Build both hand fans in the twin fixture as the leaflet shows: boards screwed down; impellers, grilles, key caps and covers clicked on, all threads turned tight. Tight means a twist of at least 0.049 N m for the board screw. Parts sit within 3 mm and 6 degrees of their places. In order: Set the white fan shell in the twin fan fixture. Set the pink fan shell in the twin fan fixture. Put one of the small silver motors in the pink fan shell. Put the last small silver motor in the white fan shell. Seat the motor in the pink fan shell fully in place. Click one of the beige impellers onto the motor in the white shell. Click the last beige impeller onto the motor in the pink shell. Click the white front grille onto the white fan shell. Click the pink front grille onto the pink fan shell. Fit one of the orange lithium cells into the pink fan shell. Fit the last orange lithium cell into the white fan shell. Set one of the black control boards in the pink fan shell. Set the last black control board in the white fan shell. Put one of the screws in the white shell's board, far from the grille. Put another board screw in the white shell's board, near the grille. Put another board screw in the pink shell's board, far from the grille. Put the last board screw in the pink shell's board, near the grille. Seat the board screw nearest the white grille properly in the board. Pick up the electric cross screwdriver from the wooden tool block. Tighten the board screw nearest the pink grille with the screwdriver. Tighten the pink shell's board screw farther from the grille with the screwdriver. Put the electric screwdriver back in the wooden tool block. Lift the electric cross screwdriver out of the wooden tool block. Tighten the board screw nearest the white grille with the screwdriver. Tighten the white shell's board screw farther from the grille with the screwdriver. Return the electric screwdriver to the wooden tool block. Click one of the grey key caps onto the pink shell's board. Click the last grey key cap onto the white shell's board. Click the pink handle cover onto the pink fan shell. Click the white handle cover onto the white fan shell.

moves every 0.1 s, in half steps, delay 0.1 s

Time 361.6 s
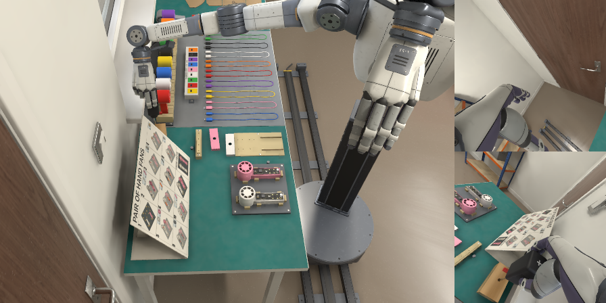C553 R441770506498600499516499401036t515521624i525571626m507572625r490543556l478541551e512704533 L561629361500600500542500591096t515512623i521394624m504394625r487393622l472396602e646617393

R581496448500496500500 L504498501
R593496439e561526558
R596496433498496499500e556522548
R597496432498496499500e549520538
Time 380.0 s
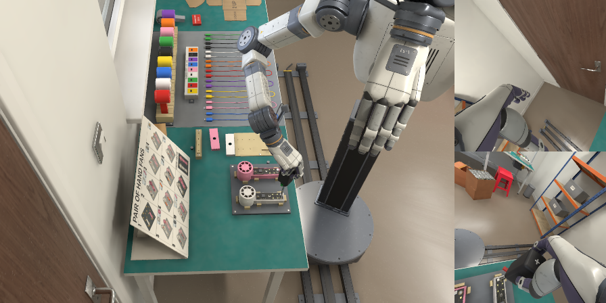C553 R558782440503600501580498440035t522520624i523571625m505570624r490543555l478541551e530728532 L561629361500600500542500591096t515512623i521394624m504394625r487393622l472396602e646617394

hold
Rt502536488
R500500500500492500500
R500500500500482500500
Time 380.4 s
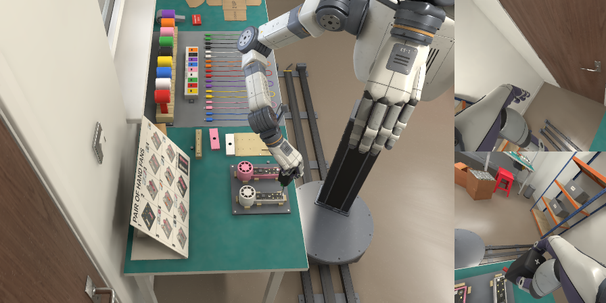C553 R558782440503600501580498440036t521520624i523571625m506570624r490543555l478541551e530728532 L562628362500600500542500591096t515512623i521394624m504394625r487393622l472396602e646617394

R500498500502480501500t502536488
R500496500502486501500
R502494501500492500500t500536488
R500492500500494500500
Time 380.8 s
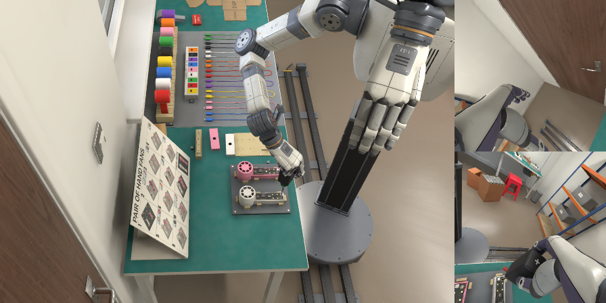C553 R558782440502600502586499450036t521520624i523571625m506570624r490543555l478541551e528727529 L561629361500600500542500591096t515512623i521394624m504394625r487393622l472396602e646617394

R500488500500496500500t499536488
R500486500
R491480505500502500500t498536488
R477476512500506500500
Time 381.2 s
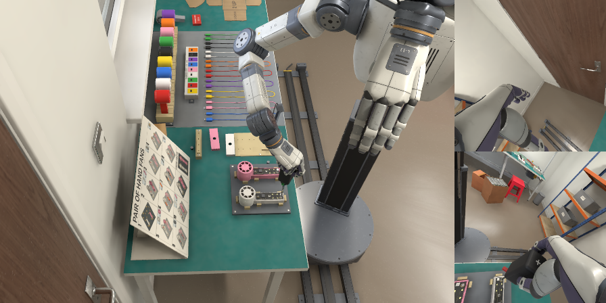C553 R558780440502600501588499452036t519520624i523571625m506571625r490543555l478541551e527727529 L561629361500600500542500591096t515512623i521394624m504394625r487393622l472396602e646617394

R450474529500512500500
R424474546500520500500
R405474557500524500500e488432568
R401476558500526500500e499440564
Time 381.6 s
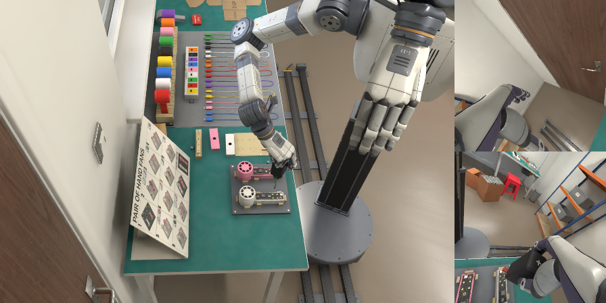C553 R549776445502600501584499445036t517520624i523571625m506571625r490543555l478541551e524719536 L562629361500600500542500591096t515512623i521394624m504394625r487393622l472396602e646617393

R399478560502526501500e510450560
R399480557502526501500t500535487
R399482557502524501500
R399486557502524501500
